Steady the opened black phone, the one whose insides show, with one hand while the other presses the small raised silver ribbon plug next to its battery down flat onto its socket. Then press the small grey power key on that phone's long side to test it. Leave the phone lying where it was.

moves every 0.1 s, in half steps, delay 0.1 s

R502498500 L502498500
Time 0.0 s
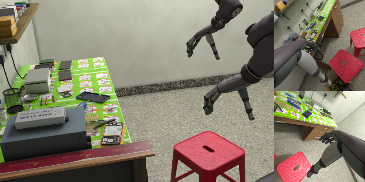C524 R574615604500600500414500551114t515476637i521609641m504609641r487610636l472611618e676526624 L574626484500600500586500449114t515524637i521391641m504391641r487390636l472389618e666517482

Lm500502500
Li498500500m500520499r500512501l500503502
Li496500500m500553482r501549491l498528508
R504498501 Li495500500m502566459r502571464l501567494
Li496500500m503551444r504561438l505576460
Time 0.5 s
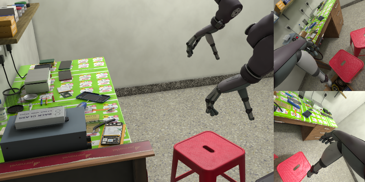C524 R574615604500600500414500551114t515476637i521609641m504609641r487610636l472611618e676526624 L574627484500600500586500449100t515525637i518391641m504429632r488423633l471406625e666517482

Lr502528448l507547439
Lr501507474l504514453
Lm500501494r501501492l502499481
Ri500504499m500504500r500504500l499502499 Lr500501495l501499494
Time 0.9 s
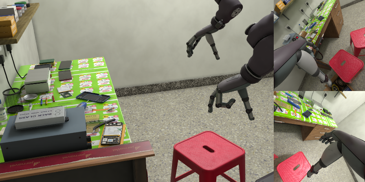C524 R574615604500600500414500551114t515476637i521609641m504609641r487610636l472611618e676526624 L574626484500600500586500449082t515525637i515391641m507465582r491468575l477469567e666517482

Ri502514496m500514497r498514496l496504498
Rm500514497l492504498
Ri503513495m500514496r497513495l492503498 Lr500500499
Ri502513494m500514495r498513494l494503497
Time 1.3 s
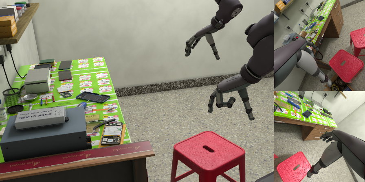C524 R574615604500600500414500551114t515476637i523622637m504623638r486623632l466615616e676526624 L574627484500600500586500449082t515525637i515391641m507465580r491468570l478469563e666517482

Ri502513493m500513495r498513494l497504497
Ri501513493m500510497r499513493l499504497
Ri501512492m500507498r499509495l499507495
Ri501512491m500505499r500507496
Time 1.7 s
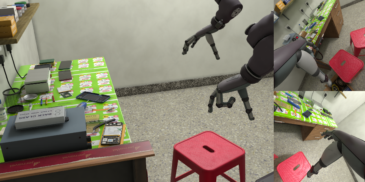C524 R574615604500600500414500551114t515475637i525638629m504638633r483639625l462619613e676526624 L574627484500600500586500449082t515525637i515391641m507465580r491468570l478469563e666517482

Ri501511491m501505499r500505498l499505495
Ri501511490m501504499r500504498l499504496
Ri501510490m500504499r500504499l499505495
Ri501508491m500504499r500504498l498508493
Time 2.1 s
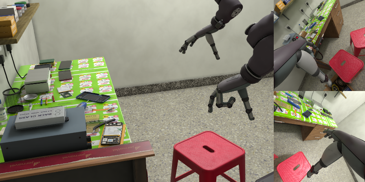C524 R574615604500600500414500551114t515475637i526653617m505644632r483645622l461626607e676526624 L574627484500600500586500449082t515525637i515391641m507465580r491468570l478469563e666517482

Rm500504499r500504498l499507493
Rm500504499r499504497l499506494
Rm500504498r499504498l500503496
Rm500504498r499504498l499503496
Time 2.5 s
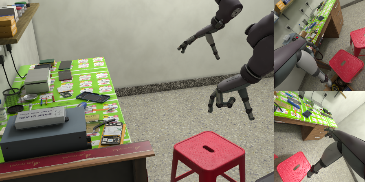C524 R574615604500600500414500551114t515475637i527659610m504649630r483651619l459634599e676526624 L574627484500600500586500449082t515525637i515391641m507465580r491468570l478469563e666517482

R504498501m500504498r500503498
R506496501m500503499r500504497
Rm500503499r500504496
Rm500503499r500504497
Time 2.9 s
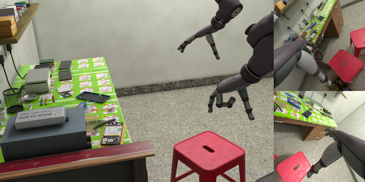C524 R574615604500600500414500551114t515475637i527659610m504654628r482656616l458636596e676526624 L574627484500600500586500449082t515525637i515391641m507465580r491468570l478469563e666517482

Rm500503498r500503497
Rm500504498r500502498
Rr500502498
R500500498m500503499 L500498502t500494502i500507500
R489510487500494502500m500503498 L483504508500496500500t500489502i500512500
R474524471501488504500m500504497 L461510517500494500500t500490502i500512500
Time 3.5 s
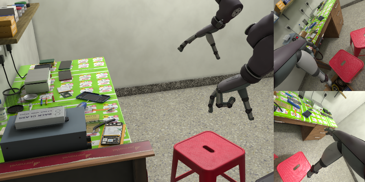C524 R574615604500600500414500551114t515475637i527659610m504660625r482661611l458636596e677526624 L574627485500600500586500449077t515522638i515395641m507465580r491468570l478469563e666517482

R455542451500480506500m500504497 L429518529500488500500t500488501i500511500
R440556437502476509500m500503498 L403524539500484502500t500490502i500508501m500500498r500500499l500500499
R430566426501470511500m500502498 L385528545500482502500t500495500i500504500m500499500r501500500l499500500
R425572421501468513500m500501499 L380532548500482502500t500495501i500507500m500500499l500500499
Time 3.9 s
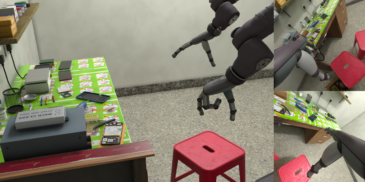C524 R566623596497600500409497541114t515475637i527659610m504665622r482661611l458636596e669529622 L561630489501600500589499455055t515507641i515408641m507465579r491468570l478469562e655517483

R422572418501468513500 L378532549500480502500t500484501i500518498m500500497r500499497l500499497
R422572418501468513500 L376532549500480502500t500499500i500505500m500500499r499500500l501500500
R422572418500468515500 L375530553500480502500t500505498i500493500m500500501l500500501
R422574418500466515500 L373530552501480502500r500500502
